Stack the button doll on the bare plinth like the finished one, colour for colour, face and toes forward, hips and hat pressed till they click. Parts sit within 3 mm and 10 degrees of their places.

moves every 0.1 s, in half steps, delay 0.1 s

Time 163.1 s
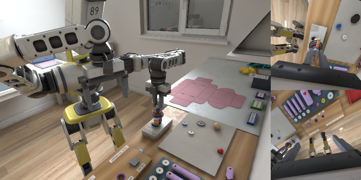C527 R477570366500600500416500446110e406528358 L522615426500600500578500437021e557573488

hold
L500500500500500500510
hold
hold
L500500500
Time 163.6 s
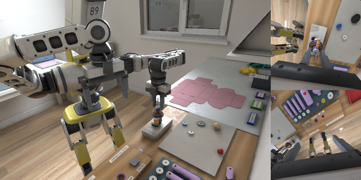C527 R477570366500600500416500446110e406528358 L522615426500600500578500437031e557573488

L504492505
L512480513
L531472524
L558470537
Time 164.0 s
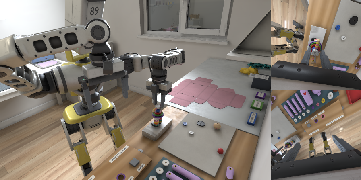C527 R477570366500600500416500446110e406528358 L525611429500600500578500437031e556572492

L583478535500504500516
L596492524500512500500
L602508506500516500500
L602520491502518499500
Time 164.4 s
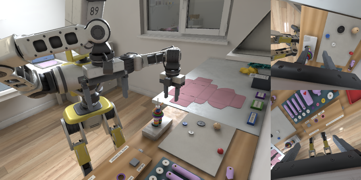C527 R477570366500600500416500446110e406528358 L542609434500600499574500433047e553572502

L600530481502522499500
L595538475499524498500
L592544472499524498500
L591548468499524498500
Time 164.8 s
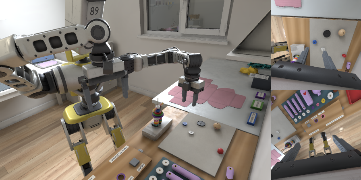C527 R477570366500600500416500446110e406528358 L566617430499600500561501421047e554574499

L589552464499524498500e514506455
L587554465501524497500e512508450
L582554469499522498500e511510448
L578556473499518498500
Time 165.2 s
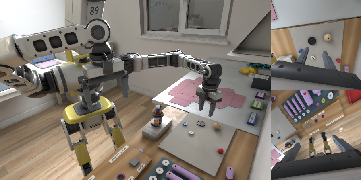C527 R477570366500600500416500446110e406528358 L585628423499600500547501412047e557576489

L565548480499514498500
L546538486499510498500
L527522491499506498500
L511510496
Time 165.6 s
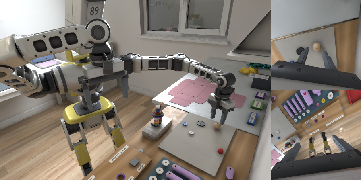C527 R477570366500600500416500446110e406528358 L595636421499600500540500408047e557578482

hold
hold
hold
L497506499
L495514498
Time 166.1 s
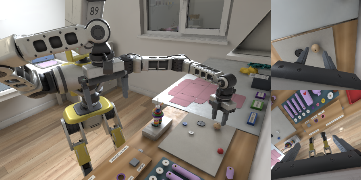C527 R477570366500600500416500446110e406528358 L596636420500600500540500408047e558579481

L497518499
L499518498
L500524500
L498530501
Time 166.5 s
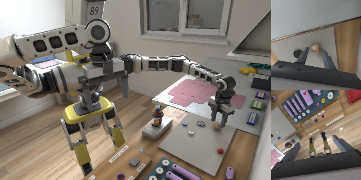C527 R477570366500600500416500446110e406528358 L595640420500600500540500408047e557580481

L500526500
L500516500
L499508498
hold
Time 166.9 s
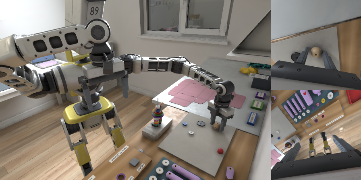C527 R477570366500600500416500446110e406528358 L595645420500600500540500408047e557581481

hold
L500498500500500500460
L500498500500500500460
L500500500500500500462
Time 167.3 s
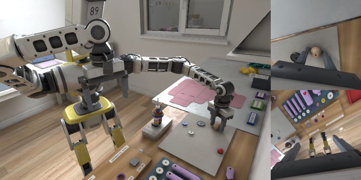C527 R477570366500600500416500446110e406528358 L595645420500600500540500408033e557581481

hold
L500498500
L494482502500502500500
L486462502500506500500
L462444502500516500500
